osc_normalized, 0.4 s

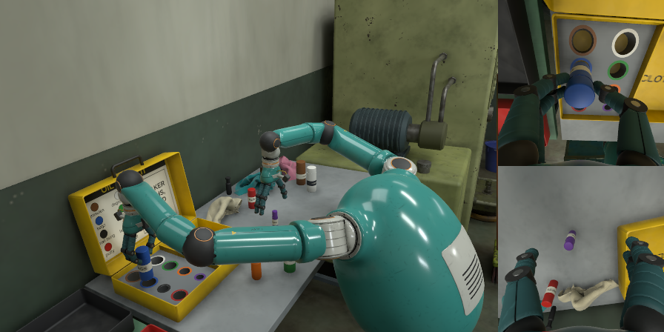R 439 20 989, 0 0 -100, 0 100 0, 126, tips 0 -75 146, 12 74 147, -12 74 147. L 541 508 990, 0 0 -100, 17 -99 0, 33, tips 0 25 145, 12 -24 146, -12 -25 147. Base. Camera -382 1005 1643, 64 -68 -37, -74 -67 -6

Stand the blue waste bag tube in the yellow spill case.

[0.000, 0.000, 0.000, 0.000, 0.000, 0.000, -1.00, 0.000, 0.000, 0.000, 0.000, 0.000, 0.000, 0.000, 0.000, 0.000, -0.019, -0.006, -0.084, 0.000, 0.000, 0.000, 0.72, 0.000, 0.000, 0.000, 0.000, 0.000, 0.000, 0.000, 0.000, 0.000, 0.000, 0.000, 0.000]
